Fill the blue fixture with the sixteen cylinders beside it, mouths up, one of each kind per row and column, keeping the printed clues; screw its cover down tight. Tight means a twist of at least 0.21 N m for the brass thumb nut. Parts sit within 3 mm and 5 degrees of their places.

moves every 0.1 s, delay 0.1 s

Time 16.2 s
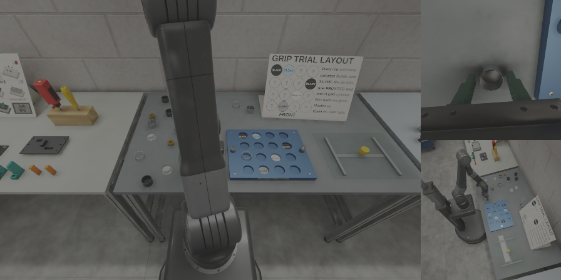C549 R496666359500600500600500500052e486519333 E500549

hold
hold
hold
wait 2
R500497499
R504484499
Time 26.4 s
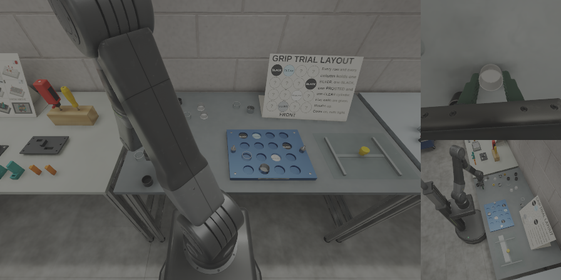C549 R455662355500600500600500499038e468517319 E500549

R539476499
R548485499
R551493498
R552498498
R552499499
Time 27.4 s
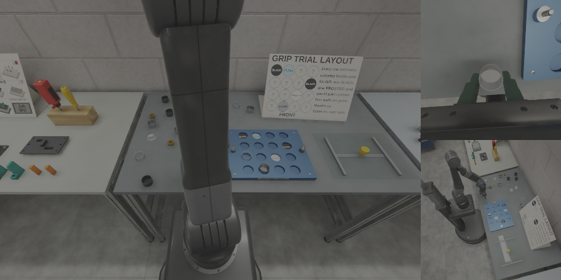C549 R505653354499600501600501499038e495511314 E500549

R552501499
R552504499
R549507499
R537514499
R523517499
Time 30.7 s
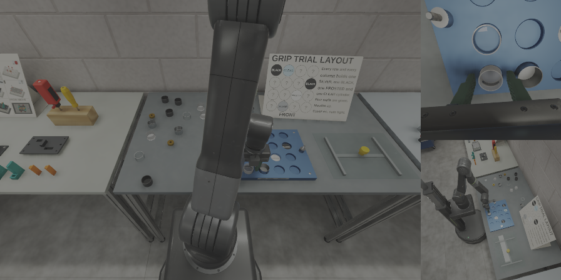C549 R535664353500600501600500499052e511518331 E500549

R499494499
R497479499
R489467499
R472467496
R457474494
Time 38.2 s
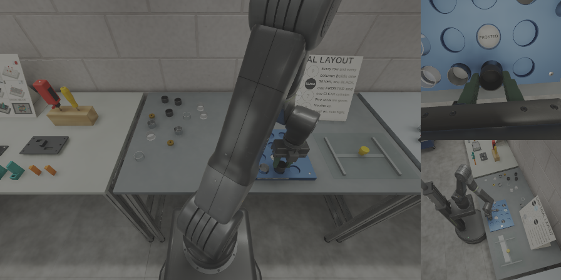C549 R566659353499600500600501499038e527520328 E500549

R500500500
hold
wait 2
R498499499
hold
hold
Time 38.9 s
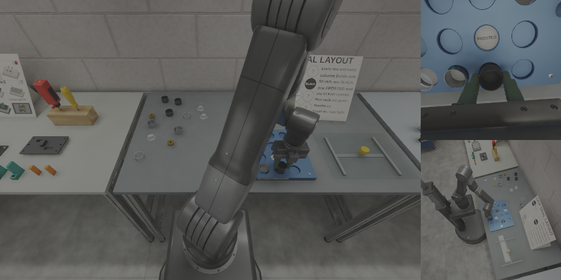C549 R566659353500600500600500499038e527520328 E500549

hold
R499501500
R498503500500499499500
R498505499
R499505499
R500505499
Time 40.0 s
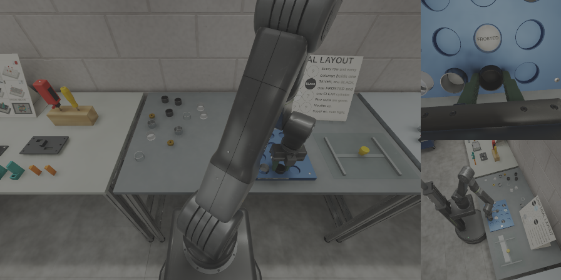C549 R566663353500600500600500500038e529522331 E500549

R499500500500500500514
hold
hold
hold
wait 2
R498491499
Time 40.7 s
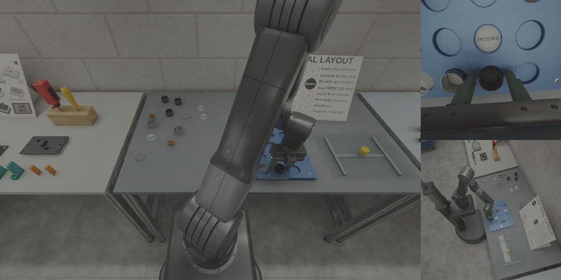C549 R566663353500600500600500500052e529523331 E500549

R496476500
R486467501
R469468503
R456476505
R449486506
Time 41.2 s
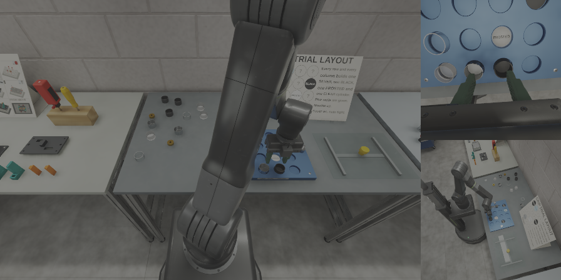C549 R552649355501600500600499500052e515514320 E500549

R446494506
R445498506
R445500506
R445500506
R445500507
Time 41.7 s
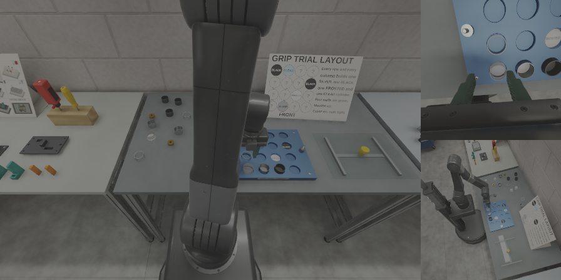C549 R525648358501600500600499500052e501511314 E500549

R445500507
R445500507
R445500507
R445500507
R445500507
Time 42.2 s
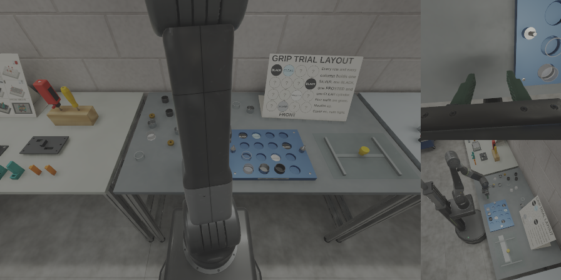C549 R493648363501600500600499500052e491511313 E500549

R445500507
R445501507
R445501507
R445500507
R445500507
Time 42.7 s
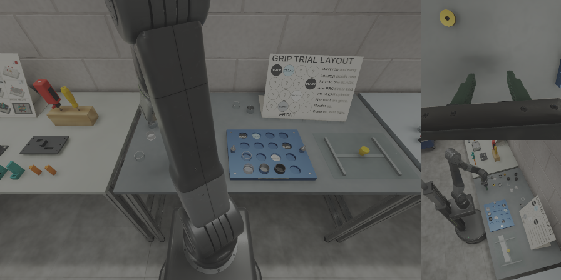C549 R464648366501600500600499500052e480513315 E500549

R445500507
R445500507
R446501507500501501500
R446503507
R446507507
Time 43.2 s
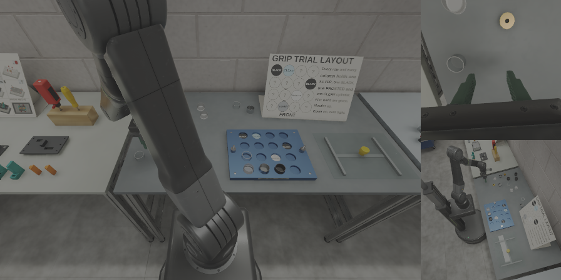C549 R437648370501600500600499499052e466518319 E500549

R455513506
R470520503
R485518502
R495509501
R500502500
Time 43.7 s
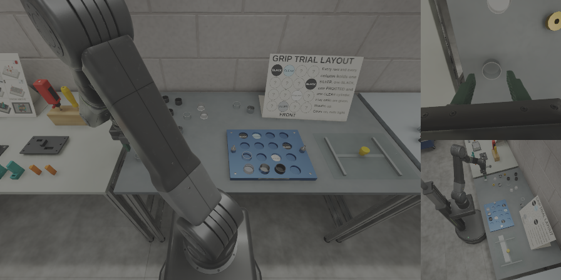C549 R423656372501600500600499499052e454524324 E500549

hold
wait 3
R502499499
R503499499
hold
hold
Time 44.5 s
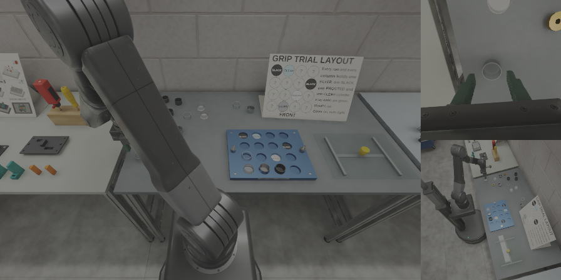C549 R423656371500600500600500499052e455524324 E500549

hold
R501509499
R501519498500500501500
R501523498
R502520498
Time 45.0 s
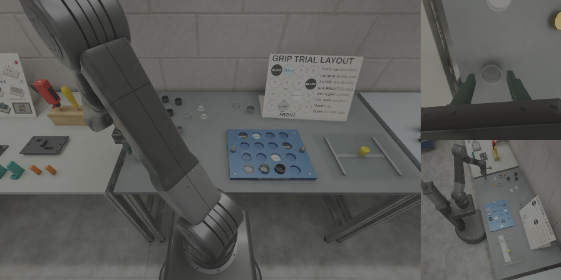C549 R423663371500600500600500499052e451527327 E500549

R502512499
hold
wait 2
R501499499500500500482
hold
hold
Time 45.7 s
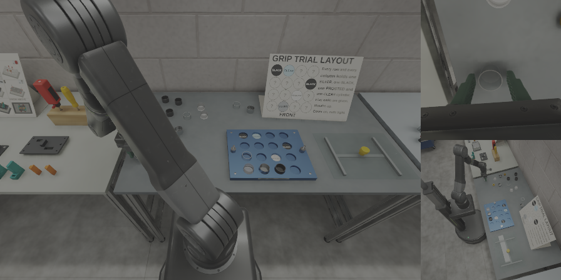C549 R424666371500600500600500499042e449529328 E500549

hold
hold
hold
R502491499
R505475499
R516466498
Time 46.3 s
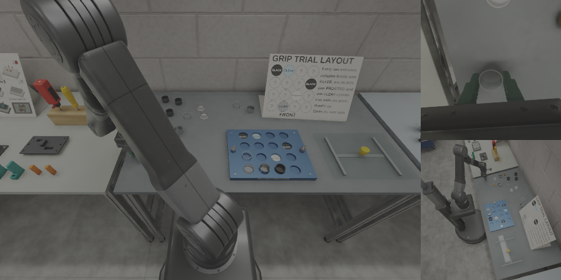C549 R424663371500600500600500499038e453526326 E500549

R532467496
R546476495
R553486494
R555494494
R556498493
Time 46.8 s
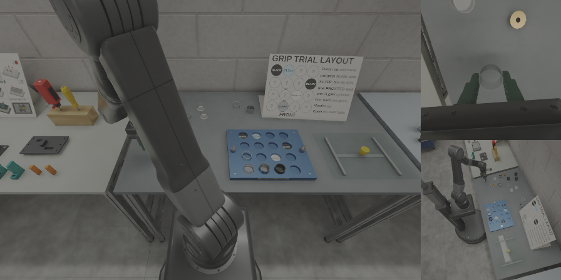C549 R448650368499600500600501499038e470516319 E500549

R556500493
R556500494
R556500494
R556500494
R556500494
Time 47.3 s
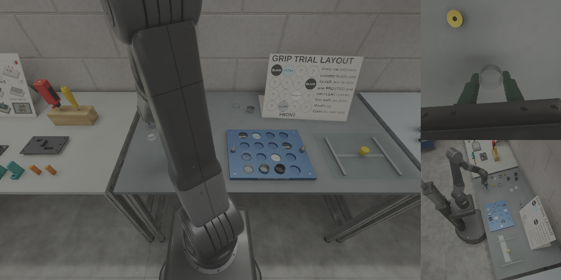C549 R475650365499600500600501499038e484513316 E500549

R556500494
R557500494
R557500494
R556500494
R556500494
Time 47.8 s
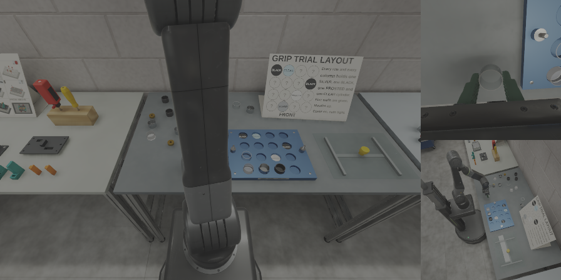C549 R508650361499600500600501499038e495512316 E500549

R556500494
R556500494
R556500494
R556500494
R556500494
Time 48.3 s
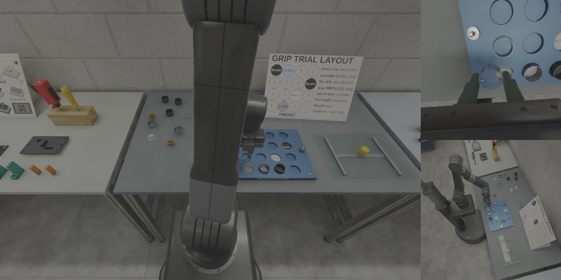C549 R534650358499600500600501499038e508513319 E500549

R556500494
R557501494
R557501495
R556503495
R555508494500499498500
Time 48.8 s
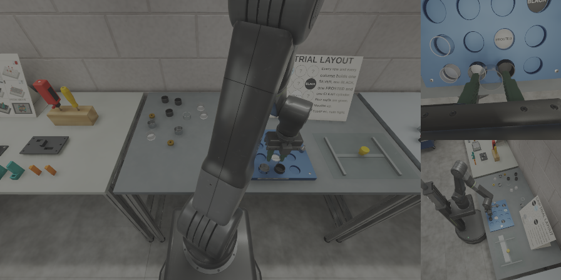C549 R564650355499600500600501499038e523517323 E500549

R546515495
R530522497500500499500
R515520499
R506510500
hold
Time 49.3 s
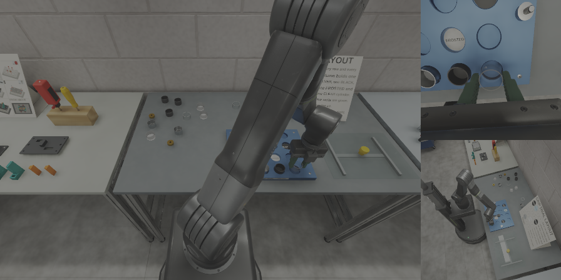C549 R582659353500600500600500500038e536524328 E500549

hold
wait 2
R498500500
R497500500
hold
hold
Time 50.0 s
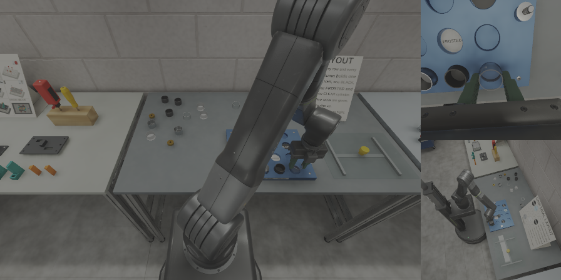C549 R581659353500600500600500500038e536524329 E500549

hold
R499500499
R499502499
R499504499
R499505500
R499505500
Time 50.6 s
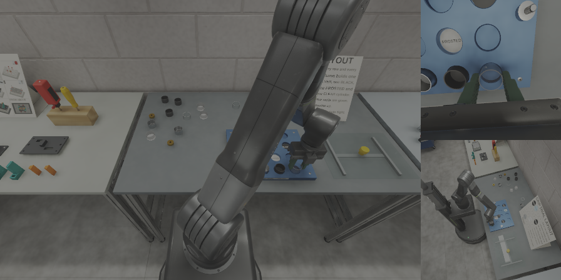C549 R581661353500600500600500500038e537525329 E500549

R499505499
R499505499
R499504500
hold
hold
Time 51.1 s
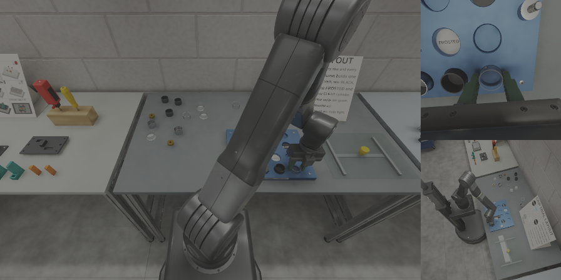C549 R581663353500600500600500500038e538526331 E500549

R499500499500500500514
hold
hold
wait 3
R499497500
R497483501
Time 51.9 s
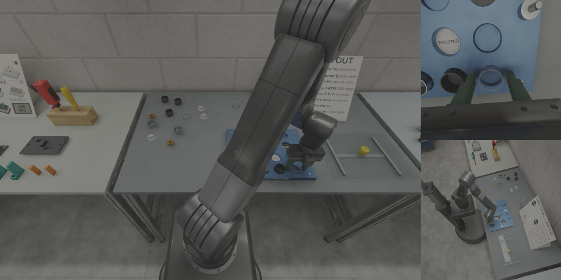C549 R581663353500600500600500500052e538526331 E500549

R493469503
R479466508
R465471515
R455481520
R451491521
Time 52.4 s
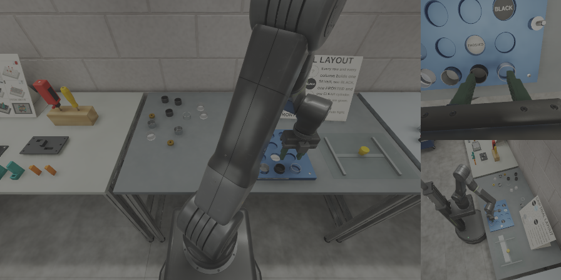C549 R568649359500600500600500500052e523517324 E500549

R450497522
R449499522
R449500522
R449500522
R449500523
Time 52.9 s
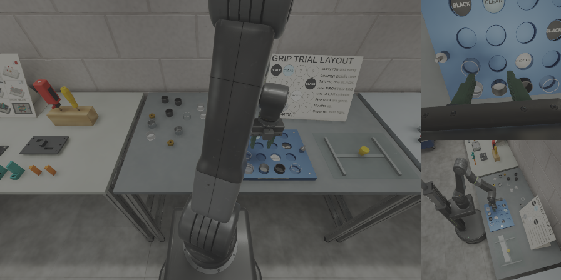C549 R539648373501600500600499500052e509516325 E500549

R450500523
R450501522
R449501522
R449500523
R450500523
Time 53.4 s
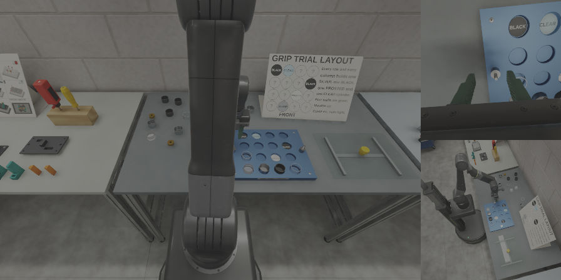C549 R514648384501600500600499500052e497516329 E500549

R450500522
R450500523
R450500523
R450500523
R450500523
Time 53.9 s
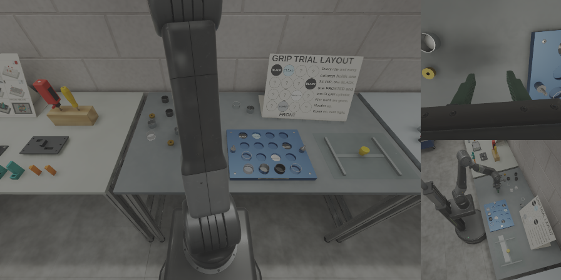C549 R485648398501600500600499500052e486520335 E500549

R450502522
R450505522
R453509521
R466516515
R480521509
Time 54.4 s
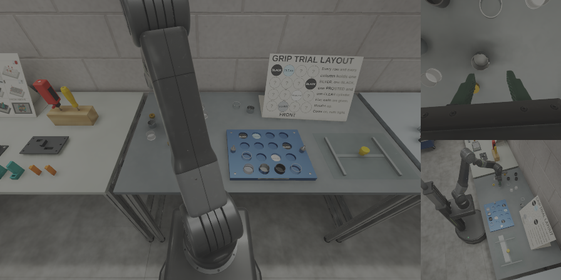C549 R463652407501600500600499500052e473527344 E500549

R492514504
R498504501
hold
hold
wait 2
R502499498
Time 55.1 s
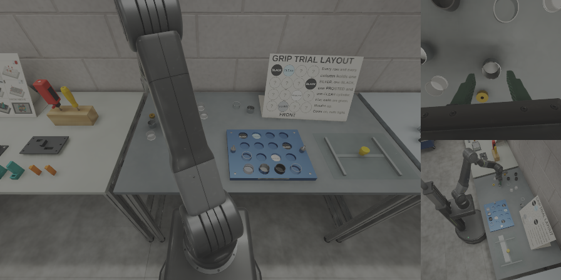C549 R460656409500600500600500500052e471530346 E500549

hold
hold
hold
R501510499
R501520499
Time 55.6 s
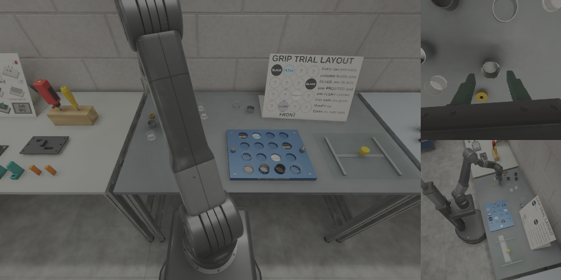C549 R461657409500600500600500500052e471530347 E500549

R501523500
R501520499
R501512499
hold
hold
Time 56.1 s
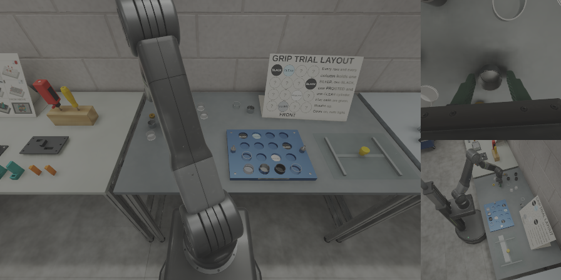C549 R461666409500600500600500500052e469534352 E500549

hold
R500499499500500500482
hold
hold
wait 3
R503491498500500500496
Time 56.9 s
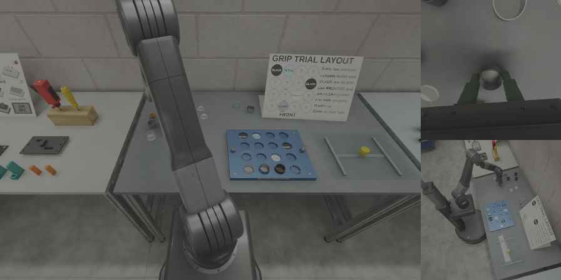C549 R461666409500600500600500500038e469534352 E500549

R507476497
R519468493
R536472488
R548482484
R552491482
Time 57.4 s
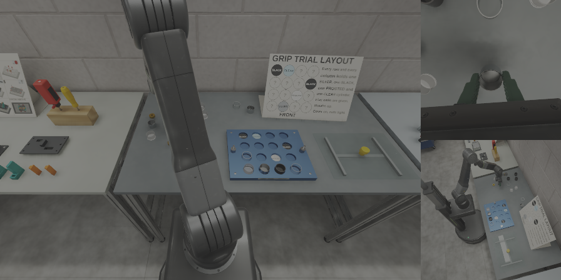C549 R472654405500600500600500500038e479525343 E500549

R553496482
R554498482
R554499482
R553500481
R553500482
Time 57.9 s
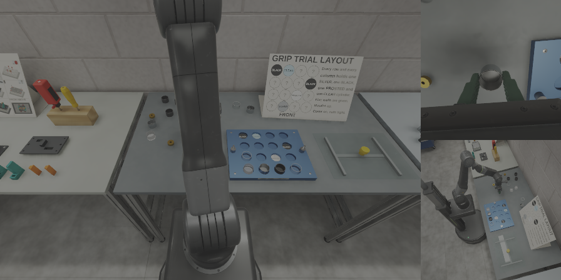C549 R503653395499600500600501500038e493521339 E500549

R554500482
R554501482
R553503482
R546509484
R533517489
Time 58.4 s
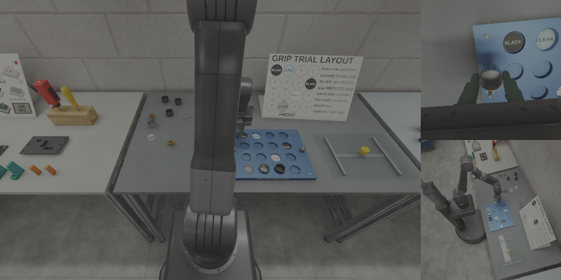C549 R529654386499600500600501500038e506521338 E500549

R518516494
R506508497
R501501499
hold
hold
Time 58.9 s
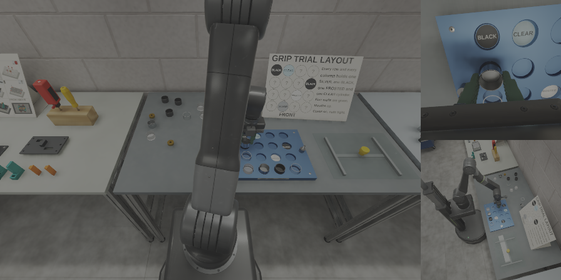C549 R536659384500600500600500500038e509523341 E500549

hold
hold
R498500499
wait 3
R500500500
R500502500
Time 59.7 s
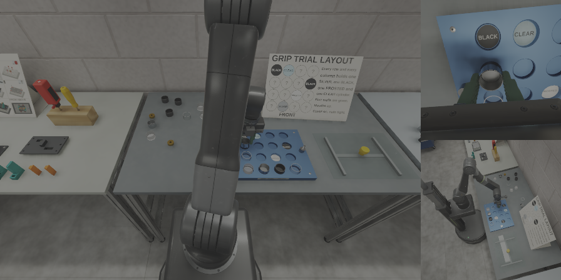C549 R535659384500600500600500500038e509523341 E500549

R500504499
R500505499
R499505499
R499505499
R500505499
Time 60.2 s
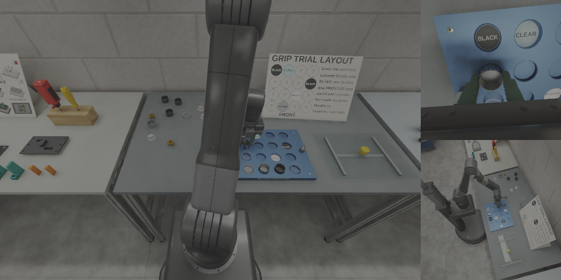C549 R535662384500600500600500500038e510524343 E500549

R500504499
hold
hold
R499500499500500500514
hold
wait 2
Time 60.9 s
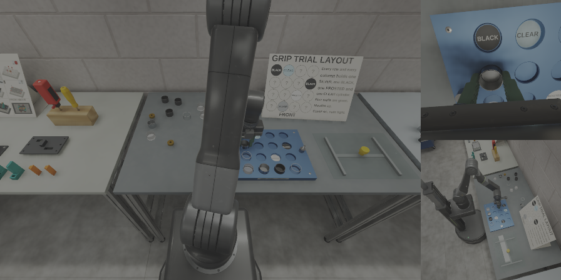C549 R535663384500600500600500500046e510525344 E500549

hold
hold
R500497500
R499485501
R495473504
R485471515
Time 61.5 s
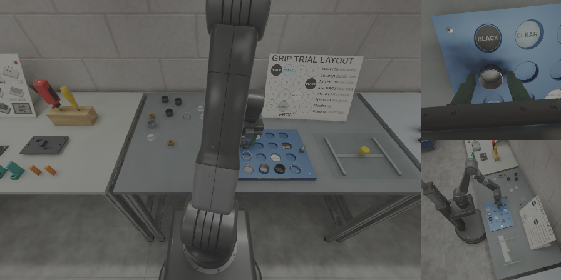C549 R534658385500600500600500500052e508522340 E500549

R475476527
R469485535
R467493537
R467498538
R467499537
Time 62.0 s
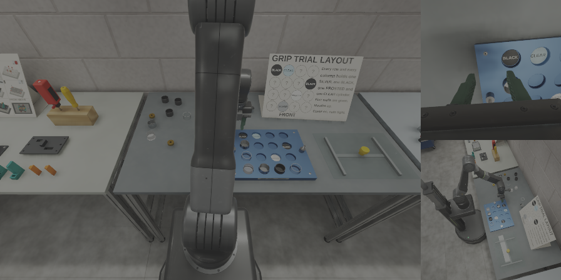C549 R519651403500600499600500500052e500524344 E500549

R466499537
R466499537501500501500
R467500537
R467501537
R467502537
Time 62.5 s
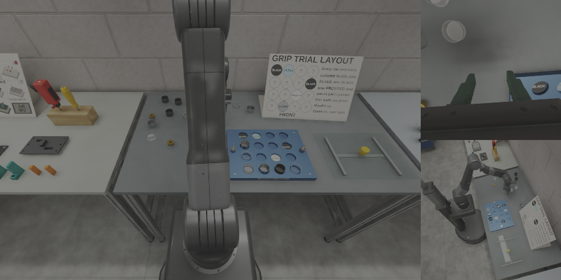C549 R503651422500600500600500500052e491532354 E500549

R468505535
R476510527
R485514517
R493510507
hold
